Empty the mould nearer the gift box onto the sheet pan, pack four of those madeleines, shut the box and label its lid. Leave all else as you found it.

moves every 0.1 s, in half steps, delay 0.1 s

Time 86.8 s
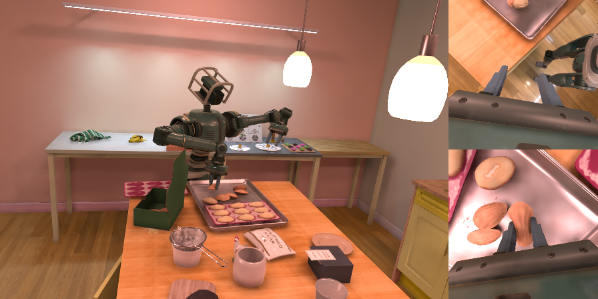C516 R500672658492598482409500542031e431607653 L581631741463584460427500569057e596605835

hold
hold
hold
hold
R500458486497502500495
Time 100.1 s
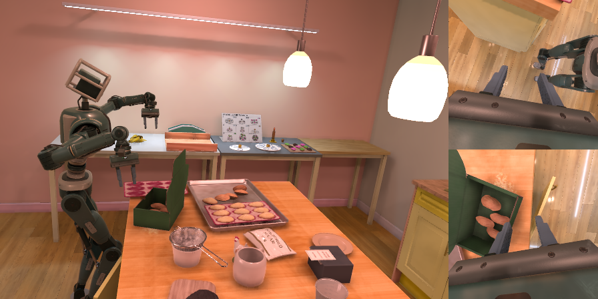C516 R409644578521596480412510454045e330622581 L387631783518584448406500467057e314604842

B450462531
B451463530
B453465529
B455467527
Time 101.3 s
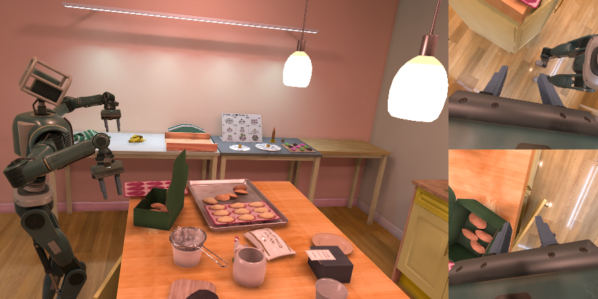C516 R404644550525596485423510437045e325622535 L341631746528584453414500448057e255604786

B503494487
B506488475
B508482463
B510476453
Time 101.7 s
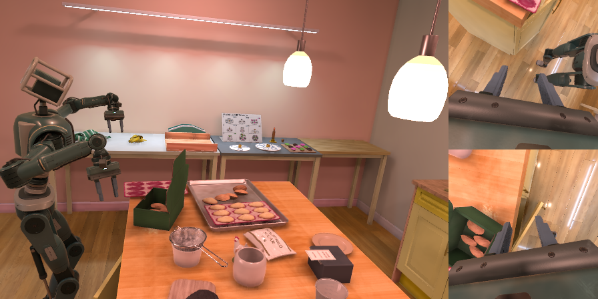C516 R401644541524595483420510441045e323622531 L349631741526584452412500453057e262604785

B512472445
B514469438
B515466433
B515464429
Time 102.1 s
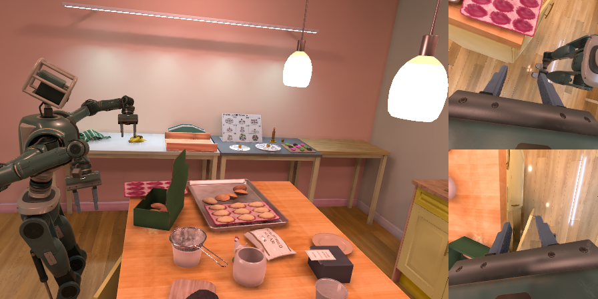C516 R391644513521596479411510457045e313622517 L375631718517584448405500469057e294604778

B515464428
B515464429
B514466432
B513468436
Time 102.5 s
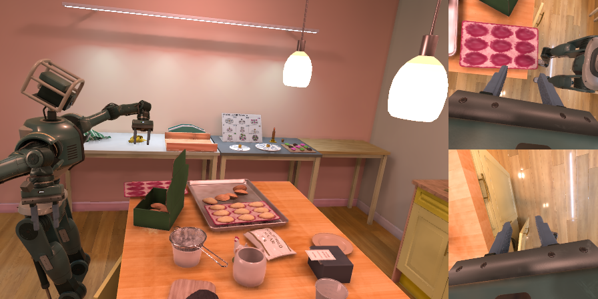C516 R371644480516596475403510477045e295622502 L400631684505584446400500491057e335604760

B512472443
B511476451
B509481461
B507486472
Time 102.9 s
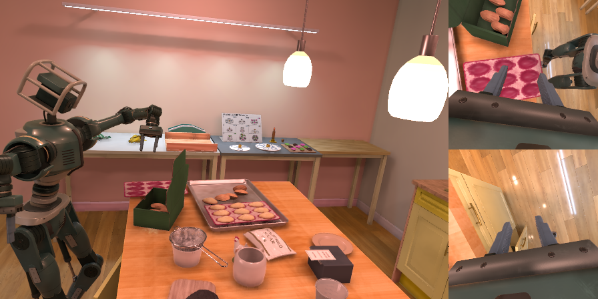C516 R351644459512596473401510494045e279622493 L413631655496584446400500508057e363604740

B504492484
hold
hold
hold
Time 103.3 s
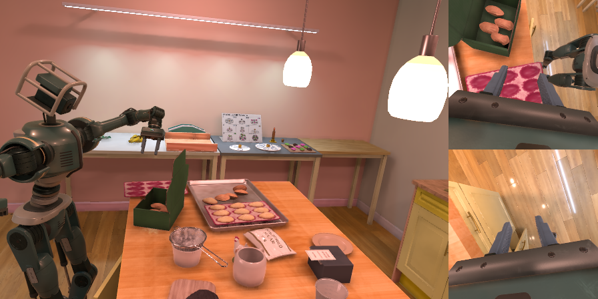C516 R345644454510596473401510498045e273622490 L416631648494584446401500512057e372604732

hold
hold
R533496519495476503500e511480492 L540502491500494500487
R567492539493450507500e531472481 L580506485500490500500
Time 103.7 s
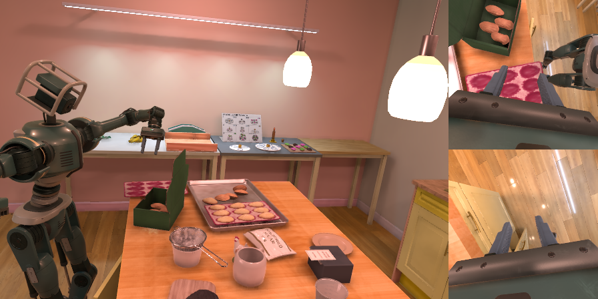C516 R346644455511595472401510496045e274622490 L417631648494584446401500511056e372604733

R582494547493442510500e543482474 L595510482500488500500
R583494544491442509500e552492473 L594508480500486500500
R578494545491442509500e556496475 L591506480500486500500
R577492546493442507500 L592506481500488500500
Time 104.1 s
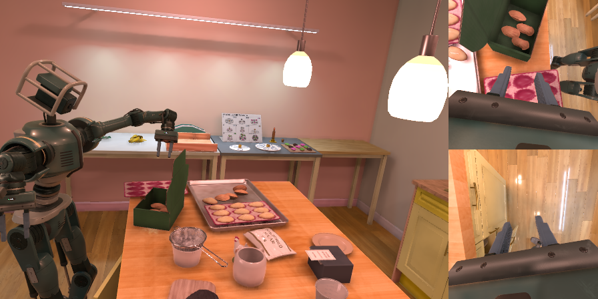C516 R364642465516594472412501453045e282618486 L437633644499584446400500502044e382603724

R579492547493444507500 L594508480500488500500
R579494547491444509500 L594508480500486500500
R577494546491442509500 L592506481500486497500
R577492546493442507500 L586506483500488497500
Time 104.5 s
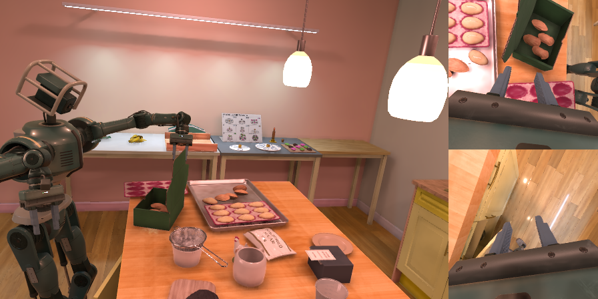C516 R381641476522594474440492420045e297616481 L458634640503584446400499492044e392602710

R579492550495442506500 L554504489499492498500
R581492553495442503500
R580488561498444501500
R580486568503444498500
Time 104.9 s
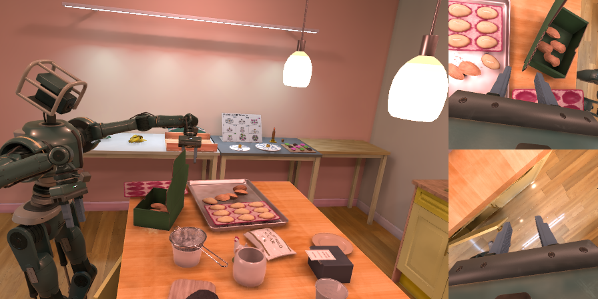C516 R398639487528594481481486403045e313616479 L467635638506584446401500488044e397603701

R580488571507446495500
R578488572510448493500
R577484575511450492500
R576484576513450494500e566492517
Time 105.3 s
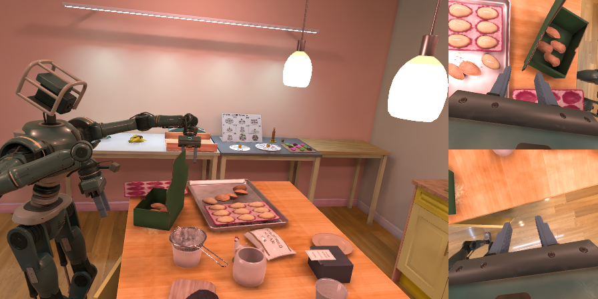C516 R416636503535593499521491403045e329615480 L467635638507584446401500488044e397603701

R574486577513450494500
R573484576511448492500
R573484576511448492500
R573484576513450494500
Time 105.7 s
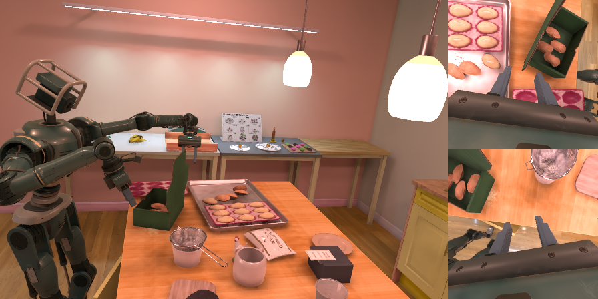C516 R432632521536591522557498418045e345614485 L467635638507584446401500488044e397602701

R570486575513450494500
R570484575511450492500e579486557
R570482575511450492500e580478568
R566484569510452493500
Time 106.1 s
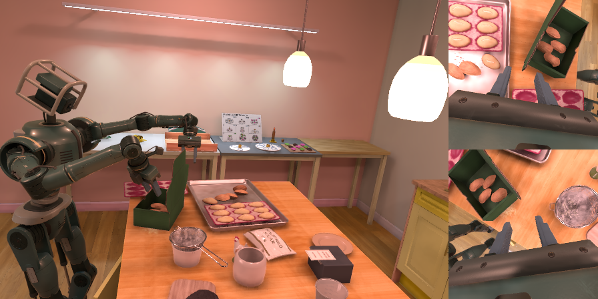C516 R447629537527586543584501445045e363613496 L467635638507584446401500487044e397603701

R540492540507470495500
R514496512
hold
R498500497
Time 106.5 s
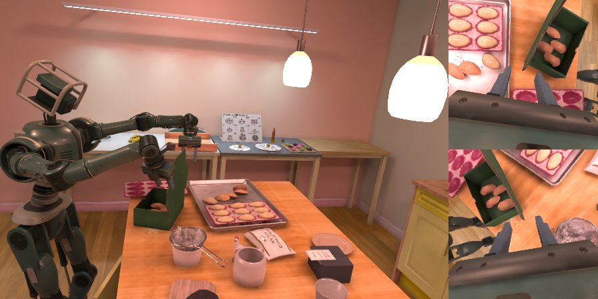C516 R454627545520584550592501462045e374610508 L467635638507584446401500487044e397603701

R501504502500500500497 L502504499500500500497
R507520520500496500500 L504522488500502500500
R511538536500492500497 L503540476500506500497
R509544537500490500500 L500544473500508500497
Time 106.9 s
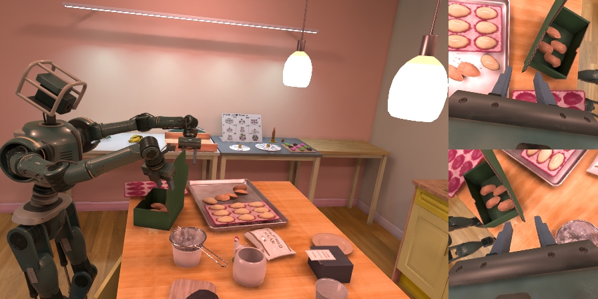C516 R455630548519584551593500464039e375611508 L467638636506584446401500489040e398604700

R505542531500490500497 L497540475500508500497
R501538526499492498500 L494536477500506500497
R499536523500494500497 L492534479500506500497
R496522515500496500500 L491520487502504499497
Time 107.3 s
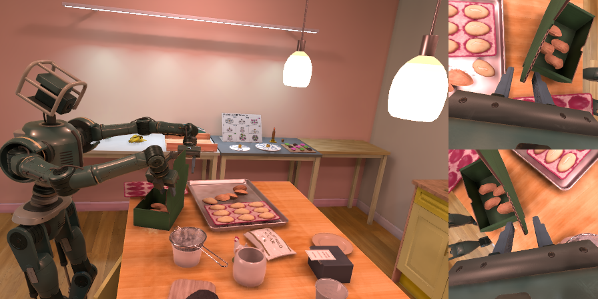C516 R456639555516584552595500470033e377615511 L466647631503584445400500494034e400608697

R492508506500498500497 L489506495500502500497e497494507
L493500500500500500497
R497498500500500500497 L498500501500500500497
L501500502500500500497
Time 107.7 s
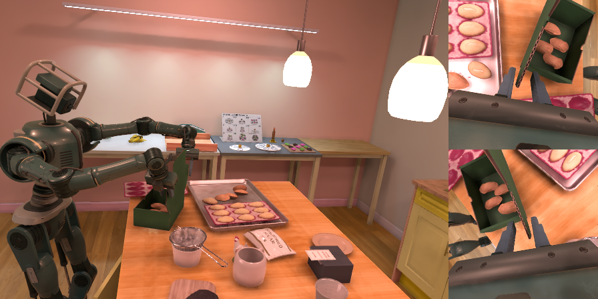C516 R455641556516584552596500471027e376617510 L465648630502584446400500496028e399608698

R500500500500500500497 L500500500500500500497
L500498500500500500497
R500500500500500500497 L500498500500500500497
L500500500500500500497
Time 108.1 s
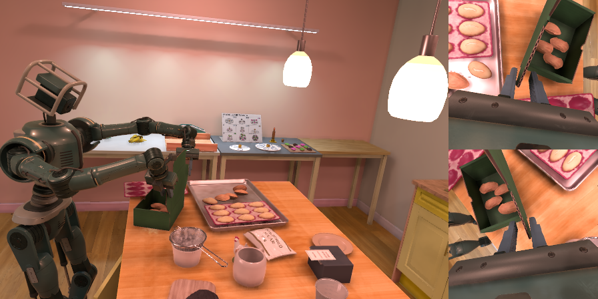C516 R455641556516584552596500471021e376617510 L465648630502584446400500496022e399608698

R500500500500504500497 L500500500500498500497
R495500503500516500500 L494500499500484500497
R489500505500530500497 L488500496500470500497
R487498506500536500500 L485500496500464500497
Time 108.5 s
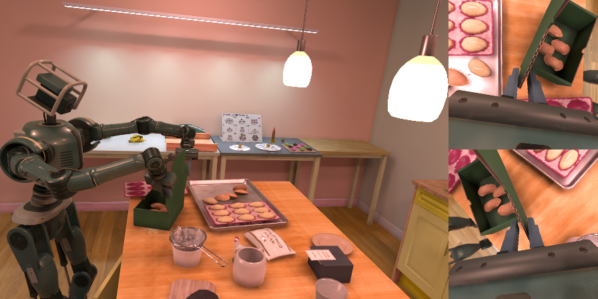C516 R454641557520584550593500463015e375617508 L464649629507584446401500487016e399608700

R487498506500536500497 L485500496500464500497
R489500508500536500500 L486500498500464500497
R489500508500536500497 L485500496500464500497
R490500510500536500500 L487500492500462500500
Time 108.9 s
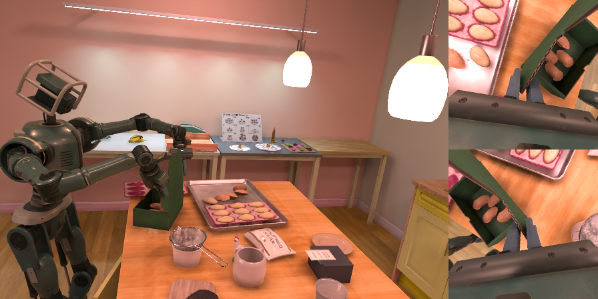C516 R451641558533584543579500439010e370618502 L461649629521584450408500461010e395605707

R491500509500536500497 L487500492500462500497
R492500513502536499500 L488500489500464500500
R493500510500538500500 L490500493500462500497
R493498510500538500497 L490500490500462500500e496466488
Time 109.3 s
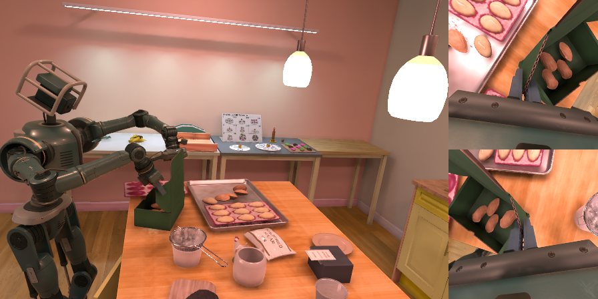C516 R449641560544584533560500420004e367617500 L458649627534584457422500438004e392600709

R493502507500538500500 L491498491498462501500
R496500508503538500500 L493498493498462501500
R497500510503540500500 L493500490498460501500
R495500511501538502500 L493500490498460501507
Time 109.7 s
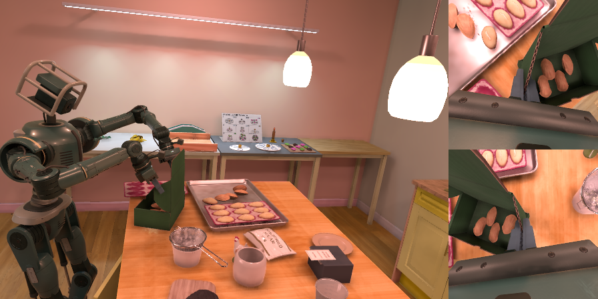C516 R448641563551584519536499407002e368615501 L456648624545584469442501419002e392593705

R495500511501538502507 L492500489498462501500
R498500511501538502500 L494500487500462500500
R499500513500538500500 L495500486500462500500
R500500514500536500500 L497500485499462498500
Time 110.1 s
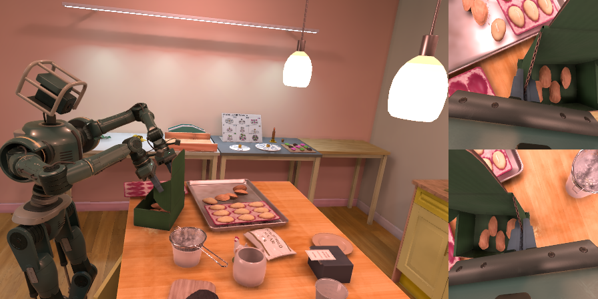C516 R448641565554584504508500400002e372613505 L454649621551584483468500405002e394589699

R498502514500534497500 L495500486499466496500
R488508511498522484500 L491506491498478484500
R476514507496510473500e488506484 L484514499496490471500e497488495
R470518506496502466500e481512477 L481518501497498465500
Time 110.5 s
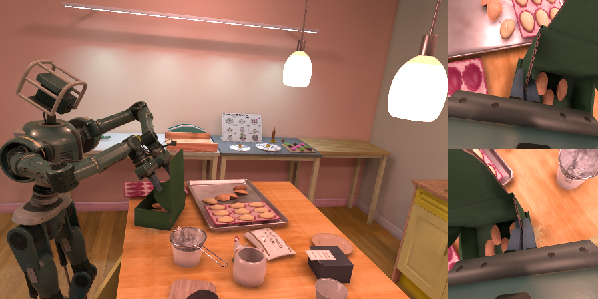C516 R446642568561579492487500401003e375612509 L453650619561579493488500401002e395586691

R472520505496500466500e482518478 L482520503497500465500
R475524506496500466500 L485522503497498465500
R476526505496500466500 L487522502497498465500
R477528502496498466500 L488524501497500465500
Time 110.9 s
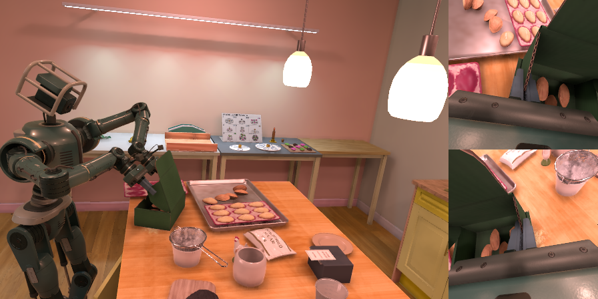C516 R440646569580559489486501401003e371616504 L449654620580559490489499401002e395587692

R479528505495498469500e495526496 L491522501499500467500e518530477
R483522510497500475500e510474510 L496518501499498474500
R489518508500500483500e517422520 L497514500501498480500
R489520520502496489500e526382548 L497514500501500484500e508504470
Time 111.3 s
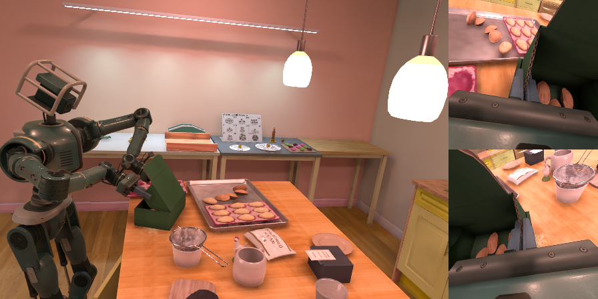C516 R436651570592538487486501401003e371618503 L446658620592538488488497401003e399594689

R489518515500496490500e530350584 L496512498502500486500e504482453
R493510497497496492500e517364586 L499506496502500489500e500476451
R499504491499496498500e499426547 L501502494
Re495476511
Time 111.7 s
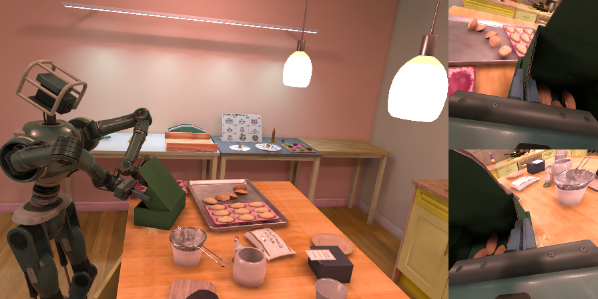C516 R434653570595529487487501401003e376591518 L445660620595529488488497401003e400593682

R502502499501500502500
hold
hold
R500502500501498502517
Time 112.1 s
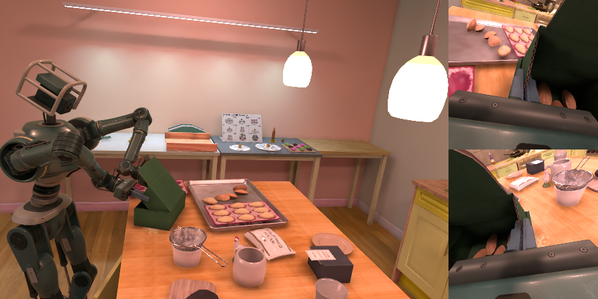C516 R434653569595529487486501401003e376588520 L445660620595529487488497401002e400592681

hold
hold
hold
hold
